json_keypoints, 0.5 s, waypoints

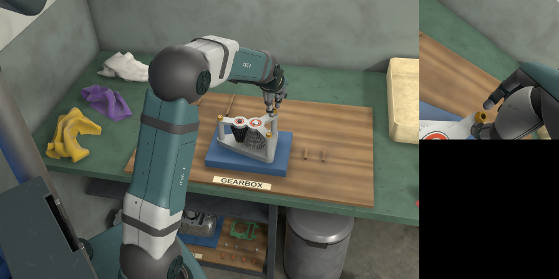R 581 269 147, 0 0 -100, 90 44 0, 13, tips 15 27 124, 15 67 126, 6 43 74. Base. Camera -69 -478 930, 37 64 -67, 83 -55 -7
{"arm": {"points": [580.7, 269.5, 267.2, 565.7, 262.2, 147.3, 595.6, 276.7, 147.2], "thumb": [14.9, 27.0, 124.0], "index": [14.9, 67.0, 125.9], "middle": [6.2, 43.3, 74.0]}, "base": [0.0, 0.0, 0.000]}

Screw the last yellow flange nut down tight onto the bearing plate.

{"arm": {"points": [596.1, 267.2, 267.0, 581.1, 260.3, 147.0, 610.9, 274.1, 147.0], "thumb": [15.0, 26.8, 124.0], "index": [14.7, 66.7, 125.8], "middle": [6.6, 43.4, 74.1]}, "base": [-0.1, 0.0, -0.001]}
